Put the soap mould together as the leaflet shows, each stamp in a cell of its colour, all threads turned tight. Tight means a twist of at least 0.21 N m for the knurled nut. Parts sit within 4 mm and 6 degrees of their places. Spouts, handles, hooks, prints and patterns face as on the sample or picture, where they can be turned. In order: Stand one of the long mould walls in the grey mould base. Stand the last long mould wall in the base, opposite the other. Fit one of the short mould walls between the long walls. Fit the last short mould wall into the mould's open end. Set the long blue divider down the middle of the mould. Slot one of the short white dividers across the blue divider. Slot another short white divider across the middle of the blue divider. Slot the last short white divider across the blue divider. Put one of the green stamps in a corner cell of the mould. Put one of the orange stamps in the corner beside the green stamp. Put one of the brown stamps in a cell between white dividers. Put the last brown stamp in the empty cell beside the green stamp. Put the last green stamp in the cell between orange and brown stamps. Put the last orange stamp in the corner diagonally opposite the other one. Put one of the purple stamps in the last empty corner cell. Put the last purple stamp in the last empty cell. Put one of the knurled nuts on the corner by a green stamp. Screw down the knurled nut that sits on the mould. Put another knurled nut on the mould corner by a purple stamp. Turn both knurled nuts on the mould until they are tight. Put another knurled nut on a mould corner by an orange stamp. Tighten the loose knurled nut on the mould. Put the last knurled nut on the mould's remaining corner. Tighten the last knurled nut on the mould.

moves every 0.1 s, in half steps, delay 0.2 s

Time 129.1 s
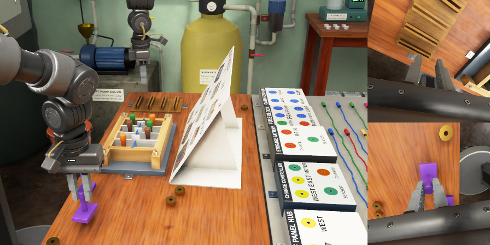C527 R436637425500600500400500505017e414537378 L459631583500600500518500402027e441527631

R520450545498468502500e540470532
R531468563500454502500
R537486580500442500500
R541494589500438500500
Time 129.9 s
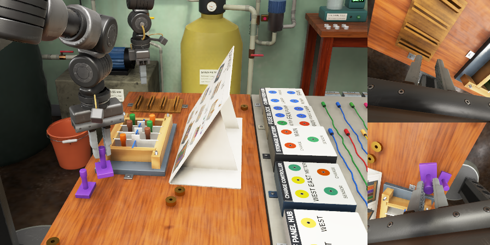C527 R447624448500600500414500450017e432527393 L459630583500600500518500402027e441527631

R544500595502432500500e552492595
R544498597502432498500
R542500593500432498500
R539500592500434500500
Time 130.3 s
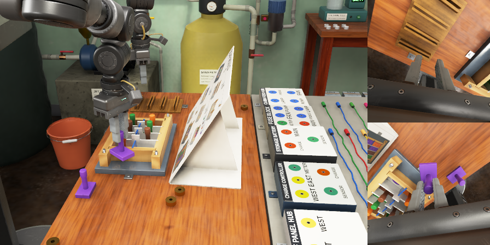C527 R455624467499600500446500416017e444526412 L459630583500600500518500402027e441527631

R538500588500436500500
R535502580502442500500
R529506563502454498500
R520510545502468500500
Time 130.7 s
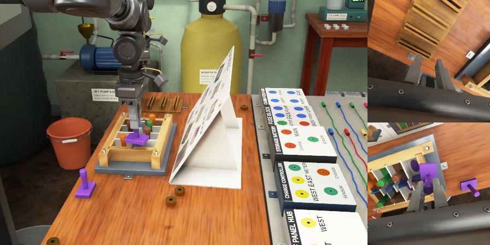C527 R463624484500600500487499401017e451526430 L459631583500600500518500402027e441527631

R509508523500484500500
R504502507500494500500
hold
R500498498
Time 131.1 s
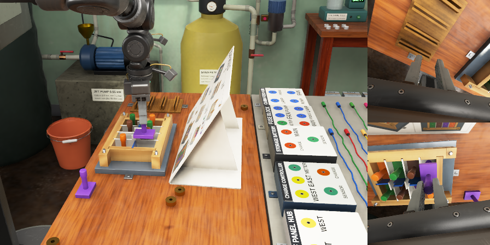C527 R466626492500600500507500400017e453527440 L459631583500600500518500402027e441527631

hold
hold
R500508498500500500490
R500516498500500502500
R498520498
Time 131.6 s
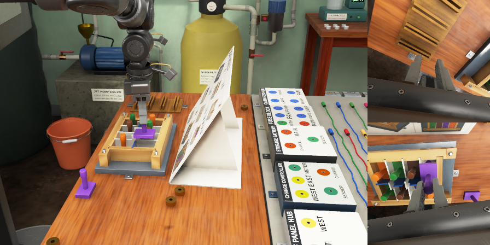C527 R466625492500600500507500400017e453527440 L459631583500600500518500402027e441527631

R500520500
R500526500
R500532500
R498538500e500518508
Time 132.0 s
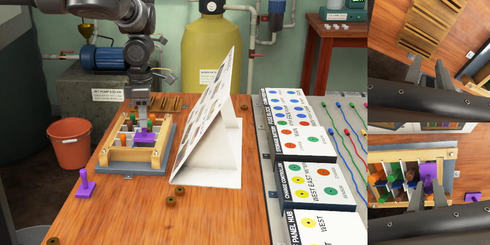C527 R466629492499600500507500400016e453529441 L459631583500600500518500402027e441527631

R500540500e500520510
R500540500e500526508
R500536500
R500528500
